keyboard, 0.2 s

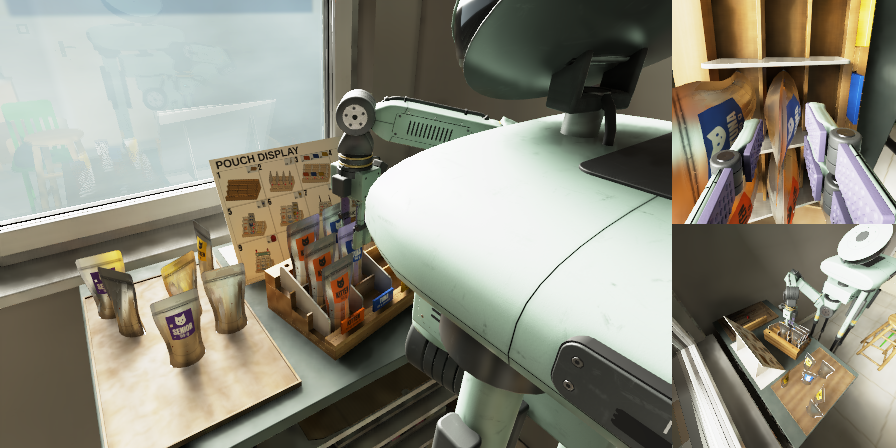R 36 414 725, 0 100 1, 70 0 -71, 31. Base. Camera 585, 0 48 88, 100 0 0

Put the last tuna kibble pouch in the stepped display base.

> r3
